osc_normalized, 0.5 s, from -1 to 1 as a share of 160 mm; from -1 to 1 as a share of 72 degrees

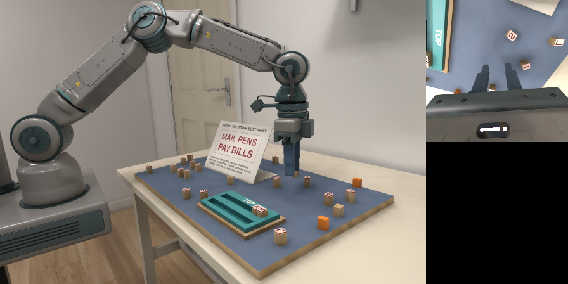R 555 -352 85, 0 1 -100, 88 48 0, 29. Base. Camera 109 -812 299, 46 86 -22, 87 -48 -7

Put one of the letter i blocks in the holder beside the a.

[0.320, 0.107, -0.091, -0.001, -0.003, 0.119, 0.48, 0.000, 0.000, 0.000]
